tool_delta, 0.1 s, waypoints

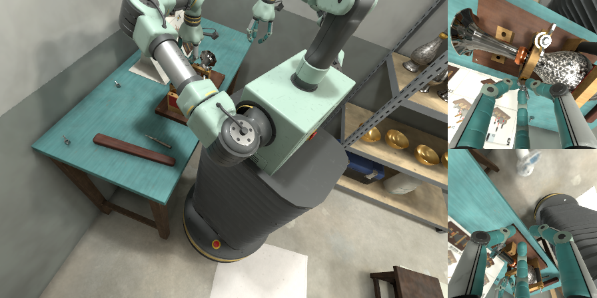R 231 492 913, 0 100 0, 10 0 -100, 28, tips 0 -22 147, 19 11 147, -19 11 147. L -39 566 801, 0 100 0, 52 0 -85, 10, tips 0 14 146, 10 -6 146, -11 -6 146. Base. Camera 1522, 15 83 54, 98 -18 0

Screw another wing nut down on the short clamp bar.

R500499500500500500500t500500499i499499500m500500500 L499502496500499500491t500492497i496505498m508507495 B500500500
